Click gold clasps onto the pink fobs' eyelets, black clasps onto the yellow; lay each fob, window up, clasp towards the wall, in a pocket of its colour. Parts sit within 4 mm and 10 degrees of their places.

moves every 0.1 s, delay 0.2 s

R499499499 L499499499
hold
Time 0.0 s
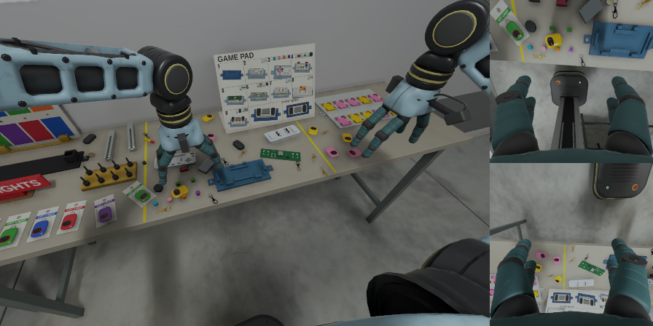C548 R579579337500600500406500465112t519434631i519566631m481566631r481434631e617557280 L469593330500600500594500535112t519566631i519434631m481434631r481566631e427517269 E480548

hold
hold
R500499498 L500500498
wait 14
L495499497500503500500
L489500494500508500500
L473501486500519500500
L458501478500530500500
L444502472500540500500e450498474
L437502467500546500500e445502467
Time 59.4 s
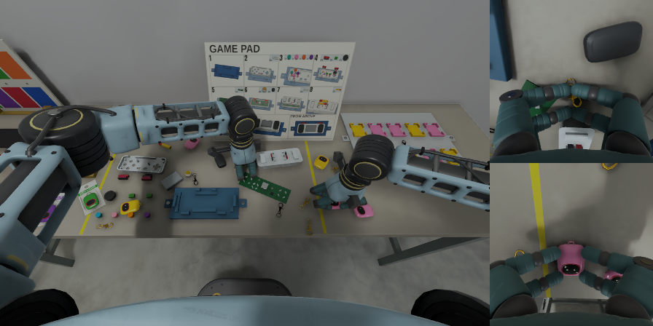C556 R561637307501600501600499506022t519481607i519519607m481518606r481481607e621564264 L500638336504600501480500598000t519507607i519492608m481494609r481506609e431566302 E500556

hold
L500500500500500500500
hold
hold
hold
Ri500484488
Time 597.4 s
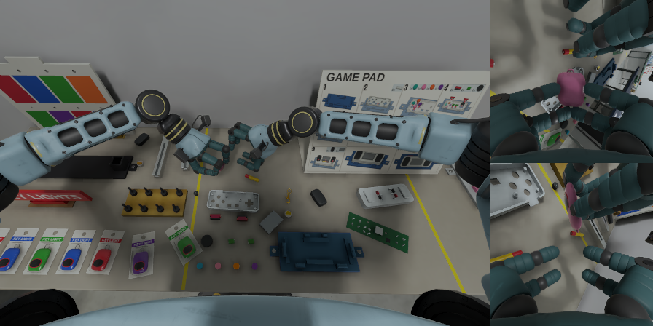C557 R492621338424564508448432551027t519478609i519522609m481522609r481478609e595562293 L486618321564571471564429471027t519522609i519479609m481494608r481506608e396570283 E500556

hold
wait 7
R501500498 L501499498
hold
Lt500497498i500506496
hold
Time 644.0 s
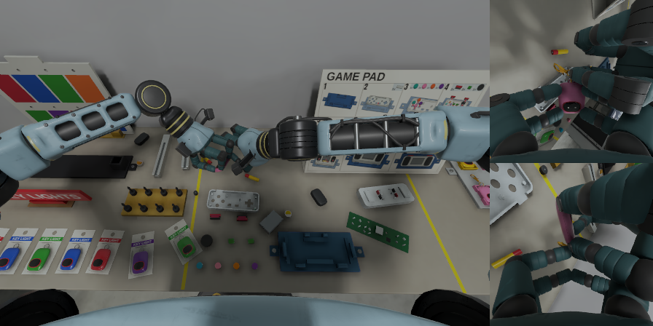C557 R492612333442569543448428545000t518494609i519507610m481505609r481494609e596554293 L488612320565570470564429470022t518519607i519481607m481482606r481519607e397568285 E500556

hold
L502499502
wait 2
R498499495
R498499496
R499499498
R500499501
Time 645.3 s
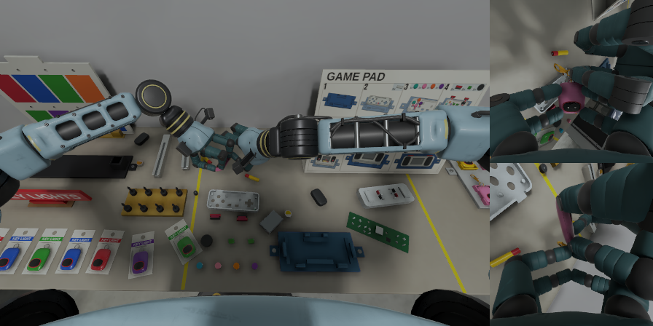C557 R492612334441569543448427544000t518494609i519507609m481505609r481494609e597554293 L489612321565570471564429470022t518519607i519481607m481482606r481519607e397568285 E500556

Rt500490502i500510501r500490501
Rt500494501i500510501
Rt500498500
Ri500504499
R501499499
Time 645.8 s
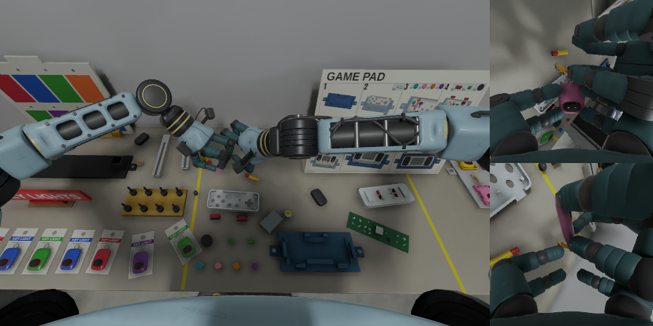C557 R493612335441568543448427544017t518484610i519517609m481516609r481484609e597554293 L489611321565570470564429470022t518519607i519481607m481482606r481519607e397568285 E500556

R502499502
R503499505 L499500497
R505499509i500498501 L497499495
R509500511i500497501 L494499492
R518500509 L486499493
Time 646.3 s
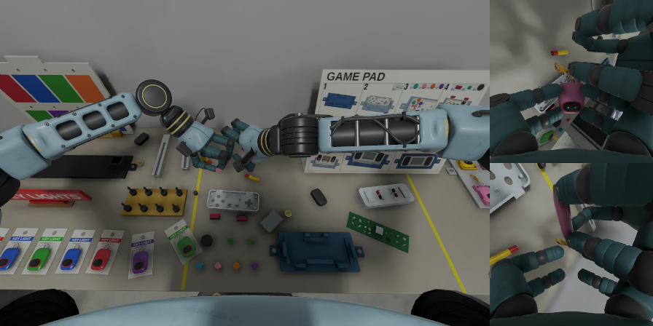C557 R493612336441568543448427544020t518484609i519520608m481516609r481483609e597554293 L489612320564570470564429470022t518519607i519481607m481482606r481519607e397568285 E500556

R528500505i500498500e517492488 L478497494
R542499499e529490478 L475488498500500501500
R553499493e537489467 L479475501500499503500e493494494
R565499488e544490455 L494459509501497510500e502476509
R572500484e546491445 L510446517501494517500e506479513
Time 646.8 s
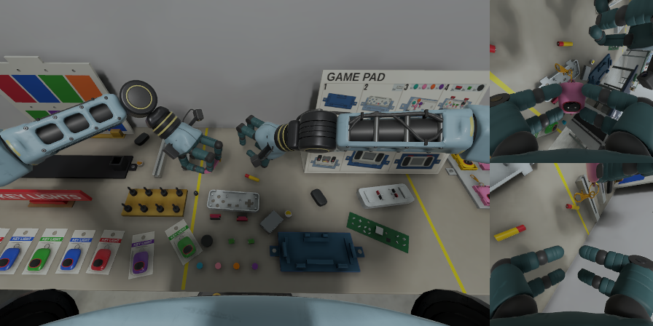C557 R507612338441568543447427544017t518484609i519517609m481516609r481483609e606551286 L480608319564571471565430471022t518519607i519481607m481482606r481519607e392567280 E500556

R576500481 L525438526503490525500e537456541
R575500481 L534434533504487530500
R563500483 L539432536506485533500i500515489r500486491
R548500487 L539432537508483533500e580434535
R528499491 L538433536509482531500e588434522
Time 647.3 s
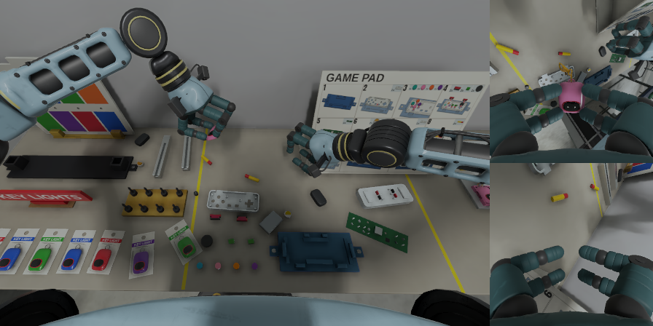C557 R537613332441568544448427544017t518484609i519517609m481516609r481483609e623550260 L488584330539590481588457479022t518519607i519481607m481482607r481519607e407549295 E500556

R514499495 L536436534510483529500
L529445526510486523500
L521457517508490517500
L511473509506494510500
hold
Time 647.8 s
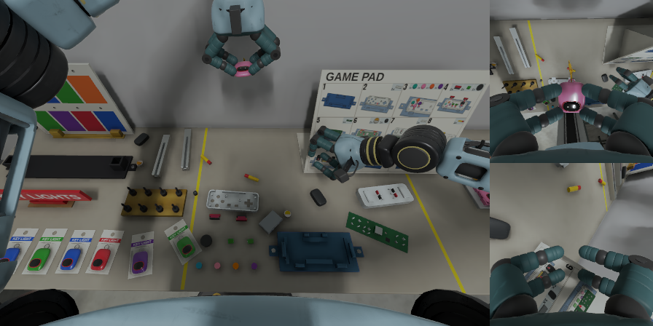C557 R544612330441568543448427544017t518484609i519517609m481516609r481483609e625551252 L501560343506600496600494497022t518519607i519481607m481482607r481519607e436529300 E500556

L500495501
hold
hold
L499500499
hold
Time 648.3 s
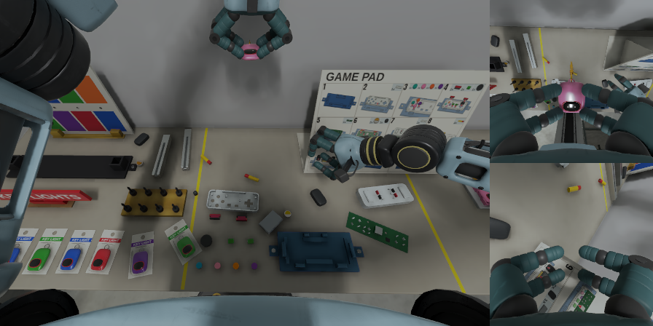C557 R544612330441569543447427544017t518484609i519517609m481516609r481483609e626551252 L503556345500600500600500500022t518519607i519481607m481481607r481519607e447524298 E500556

hold
Li500516487m500515488
hold
R498499499 L497499498
hold
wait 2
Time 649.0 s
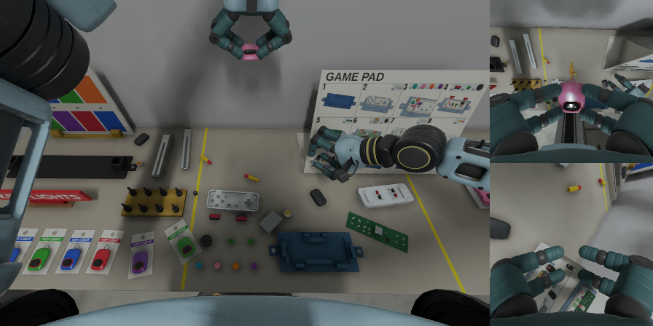C557 R544612330441569543448427544017t518484609i519517609m481516609r481483609e626551252 L502556345500600500600500500022t518520607i519481607m481481607r481519607e446524299 E500556

L499500499
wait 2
B500499500
B500495500
B500490500
R500500499 B500485499
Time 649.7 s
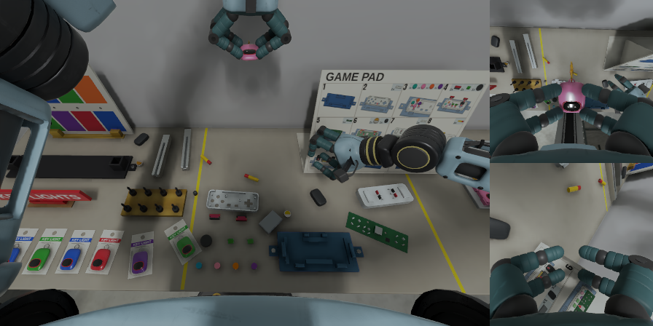C557 R544612330441569543447427544017t518484609i519517609m481516609r481483609e626551252 L503556346500600500600500500023t518520607i519481607m481481607r481519607e447524299 E500556

B500480499
B500475499
B500470499
B500466499
B500462499
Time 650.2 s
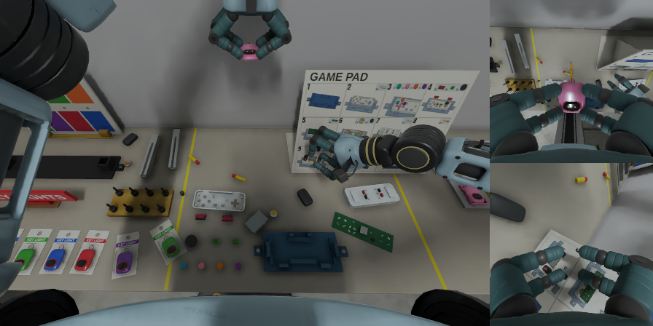C557 R544612330441569543447427544017t518484609i519517609m481516609r481483609e624551252 L503556346500600500600500500023t518520607i519481607m481481607r481519607e445524299 E500556

B499458499
B499454499
B500450499
B500447498
B500444498
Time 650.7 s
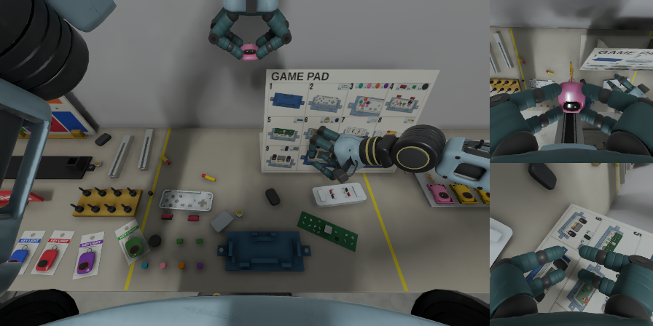C556 R544612330441569543447427544017t518484609i519517609m481516609r481483609e626551252 L503556346500600500600500500023t518520607i519481607m481481607r481519607e447524299 E500556

B500442498
B500440499
B499438498
B499436498
B500436498
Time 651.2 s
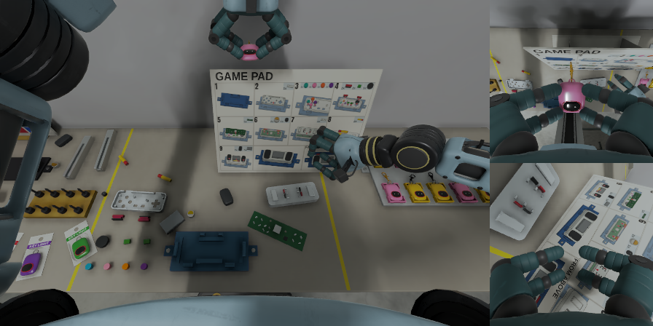C557 R544612329441569543448427544017t518484609i519517609m481516609r481483609e626551252 L503556346500600500600500500023t518520607i519481607m481481607r481519607e447524298 E500556

B500436498
B500435498
B500435499
B500437499
B499438498
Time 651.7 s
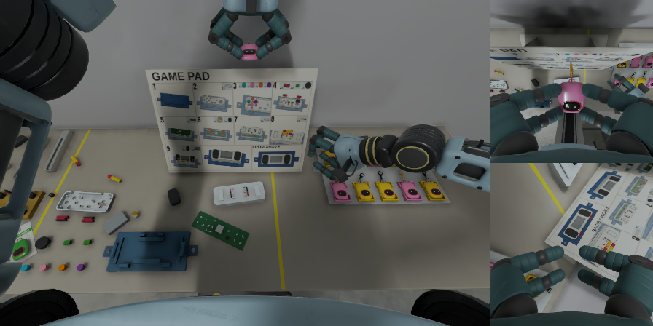C557 R544612330441569543448427544017t518484609i519517609m481516609r481483609e622551252 L502556346500600500600500500023t518520607i519481607m481481607r481519607e443524298 E500556

B499439498
B500441498
B500444498
B500446498
B499449499
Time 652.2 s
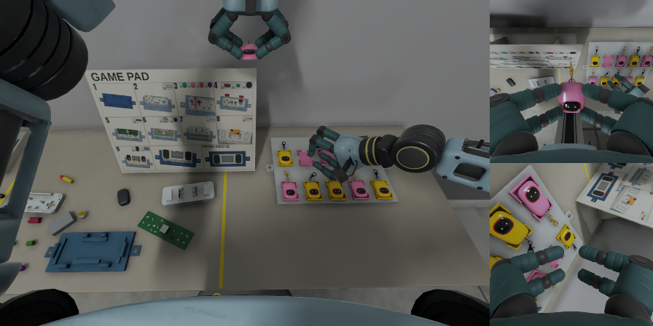C557 R544612330441568543448427544017t518484609i519517609m481516609r481483609e625551252 L502556346500600500600500500023t518520607i519481607m481481607r481519607e446524299 E500556

B500452499
B500456499
B500460499
B500465499
Lt500491495i500516486r500486492 B500469499
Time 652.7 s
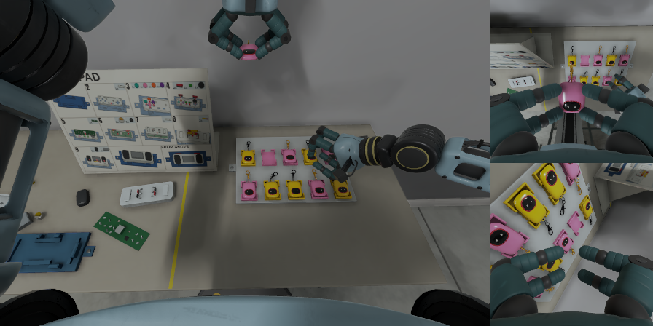C557 R544612330441568543448427544017t518484609i519517609m481516609r481483609e623551252 L502556346500600500600500500023t518520607i519481607m481481607r481519607e443524299 E500556

B500473499
B499478499
B499484499
B500489500
B500493500
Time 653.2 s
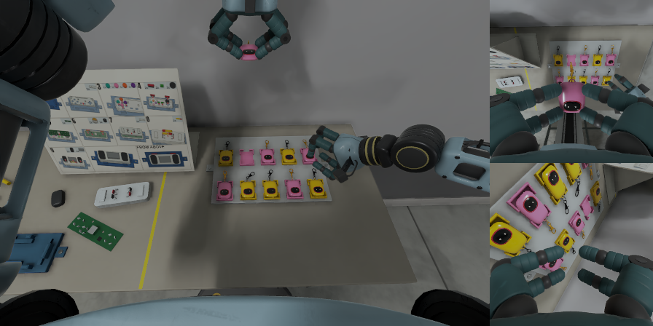C557 R544612329441568543448427544017t518484609i519517609m481516609r481483609e624551252 L502556346500600500600500500023t518520608i519481607m481482607r481519607e444524299 E500556

hold
hold
hold
hold
hold
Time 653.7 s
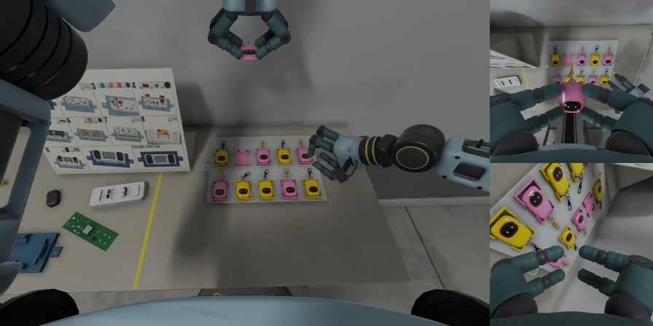C557 R544612330441569543448427544017t518484609i519517609m481516609r481483609e626551252 L502556346500600500600500500023t518520608i519481607m481482607r481519607e446524299 E500556

L497500503500499500500
L495500506
L494500507500498500500
L496502504
L497511502
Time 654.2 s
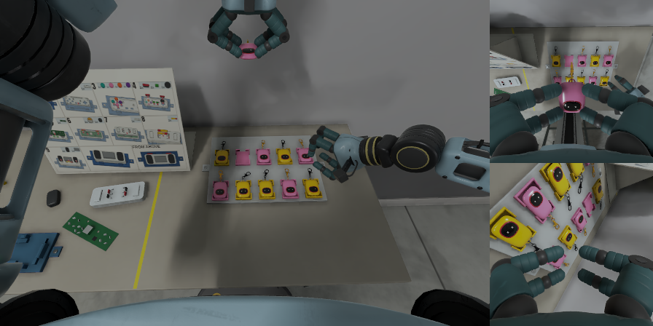C557 R544612330441569543448427544017t518484609i519517609m481516609r481483609e626551252 L502556347500600500600500501023t518520608i519481607m481482607r481519607e447524299 E500556

L498523500
L498539499
L499552499
L499561499e483526507
L499564498
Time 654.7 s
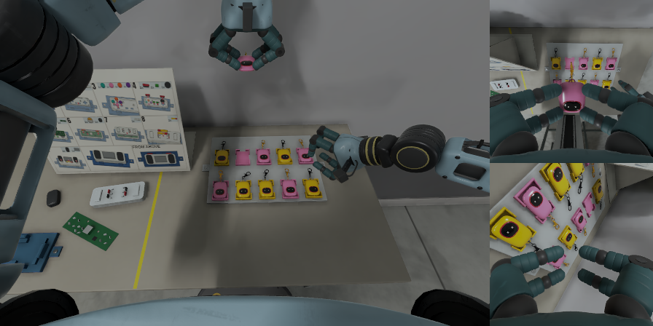C557 R544612330441569543448427544017t518484609i519517609m481516609r481483609e626551252 L501567348499600500600501502023t518520608i519481607m481482607r481519607e443530301 E500556

L499565498
L499565498
L499565498
L499564498e497529503
L499558498e500524502
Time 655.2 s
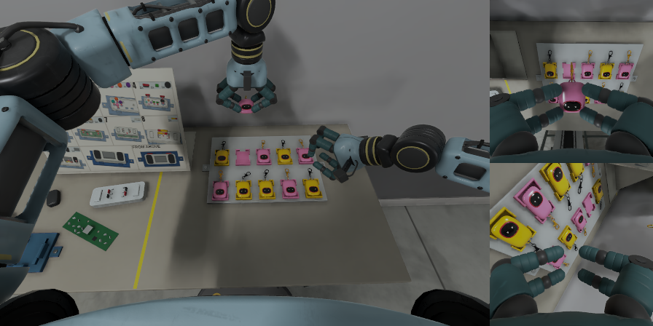C557 R544612330441569543448427544017t518484609i519517609m481516609r481483609e626551252 L501593348499600500600501502023t518520608i519481607m481482607r481519607e439539303 E500556

L499550499
L499534499
L499519499
L499508499
hold
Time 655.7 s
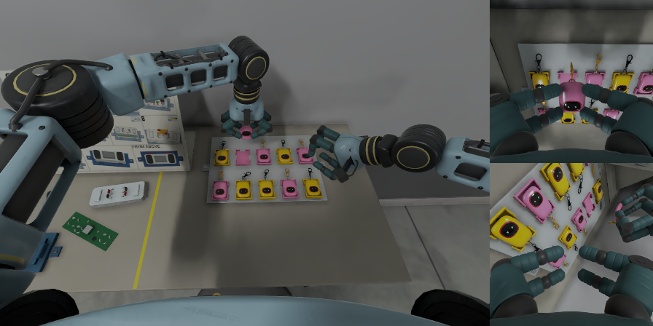C557 R544612329441569543448427544017t518484609i519517609m481516609r481483609e626551252 L501614348499600500600501502023t518520608i519481607m481482607r481519607e439550304 E500556

hold
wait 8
L498501498
L497505498
L494515498500500499500
L492523498
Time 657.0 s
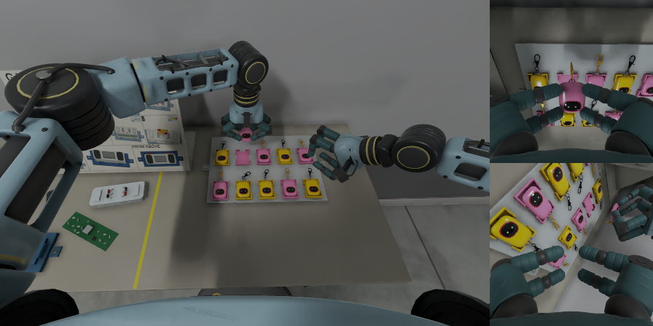C557 R544612330441569543448427544017t518484609i519517609m481516609r481483609e626551252 L501616348500600500600500502023t518520608i519481607m481482607r481519607e439551304 E500556

L492527497
L494526497
L497521493
L499515490
L499512487
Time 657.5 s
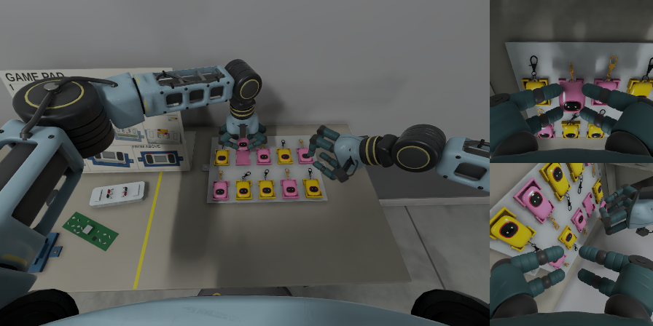C557 R544612329441569543448427544017t518484609i519517609m481516609r481483609e626551252 L499626347500600500600500502023t518520608i519481607m481482607r481519607e437556304 E500556

L499511486i500516487r500485490
L498511489
L499511492
L499509495
L500507497t500490494i500515488
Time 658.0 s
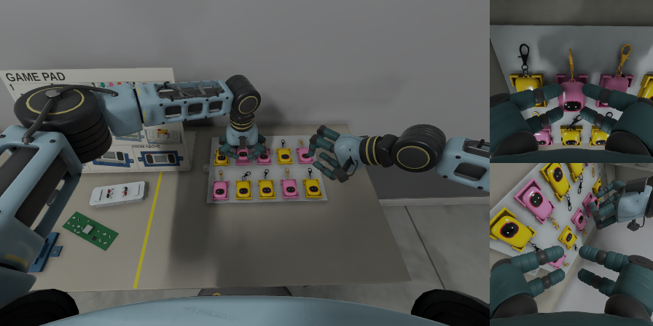C557 R544612330441569543448427544017t518484609i519517609m481516609r481483609e626551252 L499631343500600500600500502023t518520608i519481606m481482607r481519608e435558304 E500556

L499505499
hold
hold
hold
hold
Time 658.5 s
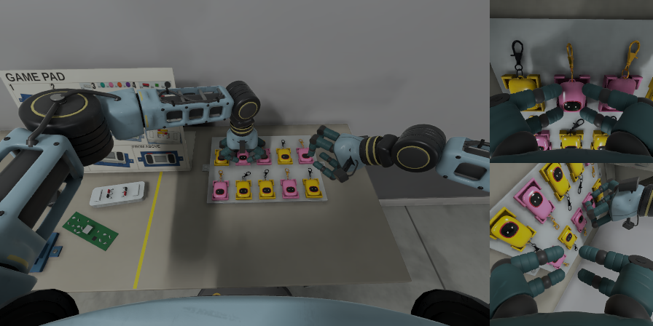C557 R544612330441569543448427544017t518484609i519517609m481516609r481483609e626551252 L499634342500600500600500502023t518520608i519481606m481482607r481519608e435559303 E500556

hold
R499496499 Lt500493496i500512492m500511492r500488492
R499492498 L499499499t500497499i500504498m500504498r500496498
R501484495498500497500 L499498498t500501500i500499500m500499500r500501500
R504478492495500493500 L499497498t500503500i500497500m500497500r500503500
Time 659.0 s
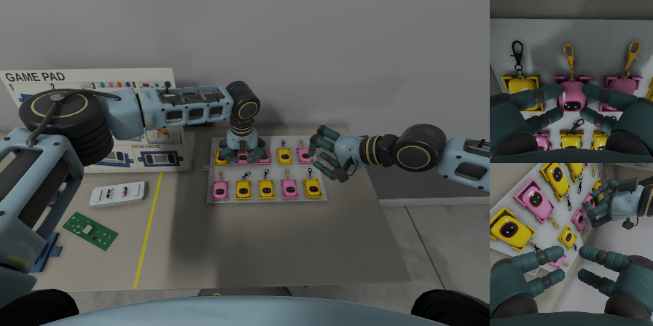C557 R544611329441569543448427544017t518484609i519517609m481516609r481483609e626551252 L499634342500600500600500502023t518520608i519481607m481482607r481519608e435560303 E500556

R509476485490500486500 L500496499t500504501i500496501m500495501r500505501
R514480478486500480500 L499493499t500504502i500495503m500494503r500505502
R517487473482500476500 L499483499t500503502i500496503r500504502e499489501
R519493471480500473500 L497470498i500497502m500497502
R520497470479500472500 L488457493i500498501m500498501
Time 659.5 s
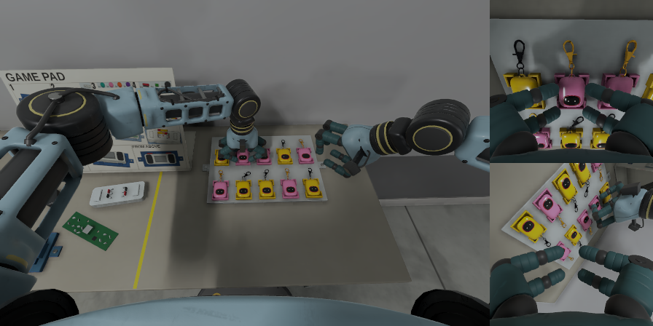C557 R548604324454582534437443552017t518484609i519517609m481516609r481483609e626549250 L499632342500600500600500502031t518524609i519477608m481477608r481524609e435559304 E500556

R520498470480500472500 L477448487i500498501
R518498472482500474500 L459444476
R515498476484499478500 L445445468e439472481
R510499483488499484500 L434456461e433475472
R506499490e493490512 L430470458
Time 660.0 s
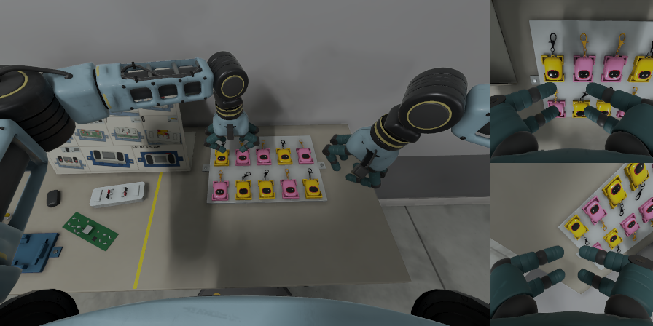C557 R557603311489599508423486562017t518484609i519517609m481516609r481483609e623544258 L490613337501600501600499502035t518525610i519474610m481475610r481525610e424550302 E500556

Re496494506 L428484457
R501499498499500498500 L428493457
L429498458
L432500459
L443500465
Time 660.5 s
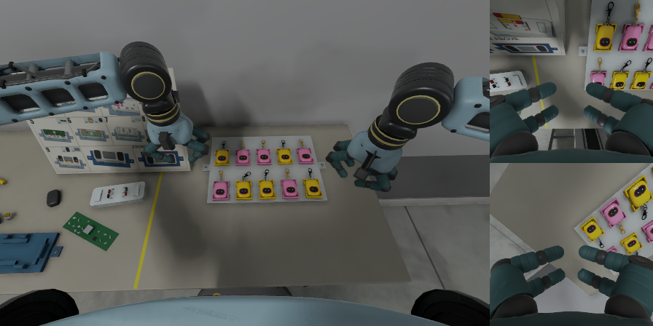C557 R560603308500600500422500563017t518484609i519517609m481516609r481483609e621540263 L458603319501600501600499502035t518525610i519474610m481475610r481525610e390544281 E500556

L457500472
R500500499 L474500483
L487500491
hold
hold
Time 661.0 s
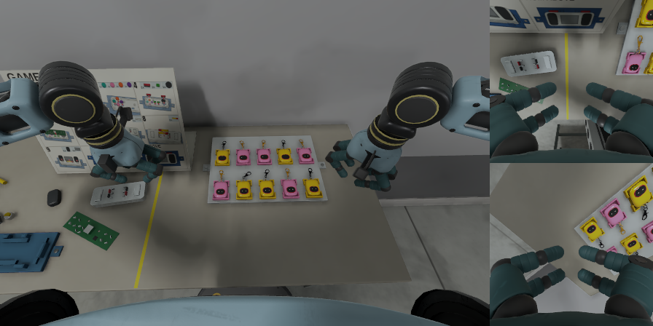C556 R560603308500600500422500562017t518484609i519517609m481516609r481483609e621540263 L441603309501600501600499502035t518525610i519474610m481475610r481525610e378547263 E500556

hold
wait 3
R501500499
hold
hold
hold
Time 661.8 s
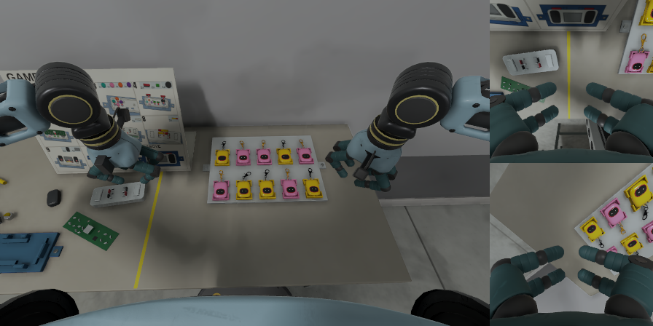C556 R560603308500600500422500563017t518484609i519517609m481516609r481483609e621540263 L440603308500600500600500502035t518525610i519474610m481475610r481525610e378547263 E500556

L500500499
hold
hold
hold
hold
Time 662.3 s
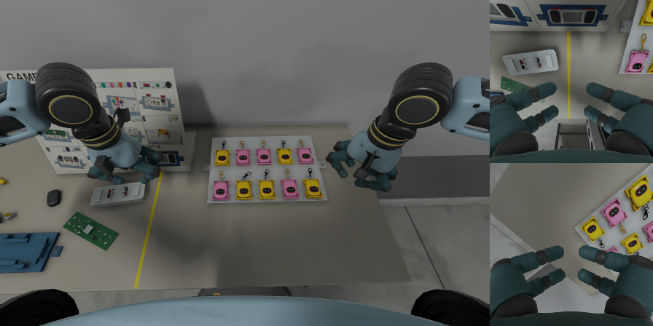C556 R560603308500600500422500563017t518484609i519517609m481516609r481483609e622540263 L440603308500600500600500502035t518525610i519474610m481475610r481525610e378547263 E500556

hold
hold
hold
hold
hold
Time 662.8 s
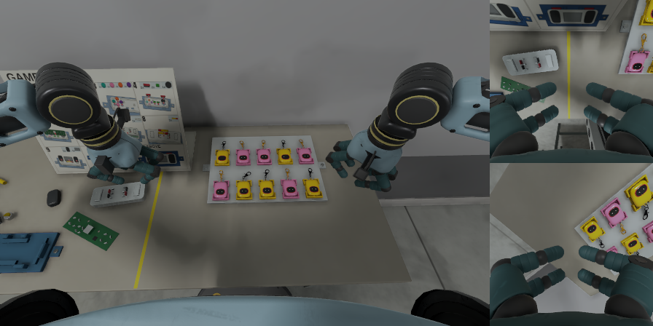C556 R560603308500600500422500562017t518484609i519517609m481516609r481483609e622540263 L440603308500600500600500502035t518525610i519474610m481475610r481525610e378547263 E500556

done
